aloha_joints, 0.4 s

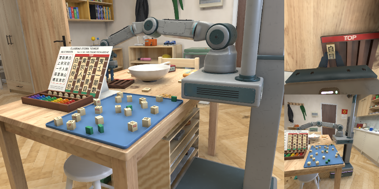R joints 8 76 17 36 -18 69 -100, 778 -41 38, 1 -1 -100, -98 -22 -1, 23. Torso joints 496. Base. Camera -159 1058 334, 51 -81 -28, -85 -52 -5
[0.141, 1.333, 0.297, 0.622, -0.316, 1.206, -1.744, 0.21, 0.496, 0.000, 0.000, 0.000]

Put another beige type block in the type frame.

[0.144, 1.337, 0.298, 0.616, -0.316, 1.208, -1.747, 0.12, 0.496, 0.000, 0.000, 0.000]
